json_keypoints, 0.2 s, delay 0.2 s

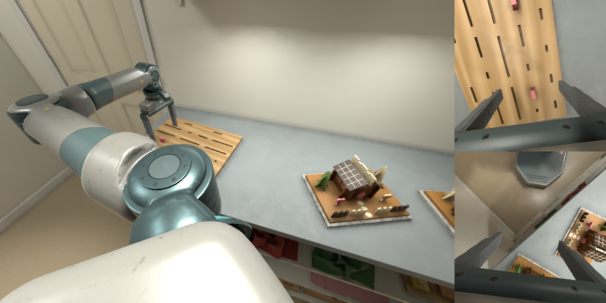R 600 -25 300, 0 0 -100, 0 100 0, 128. L 60 823 92, 1 0 -100, -77 -63 -1, 128. Base. Head 69 43. Camera 82 81 605, 26 68 -68, 93 -36 0
{"right": {"points": [600.6, -24.5, 420.1, 600.3, -98.6, 300.2, 600.5, 49.4, 300.0]}, "left": {"points": [58.6, 822.6, 211.7, 2.5, 776.0, 91.2, 117.0, 869.4, 92.3]}, "base": [0.0, 0.0, 0.000], "head": [1.205, 0.751]}

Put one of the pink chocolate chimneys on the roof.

{"right": {"points": [600.6, -24.6, 420.1, 600.5, -98.6, 300.1, 600.7, 49.4, 300.1]}, "left": {"points": [34.6, 843.4, 192.5, -20.1, 793.4, 72.6, 89.5, 892.6, 72.4]}, "base": [0.1, -0.1, 0.000]}
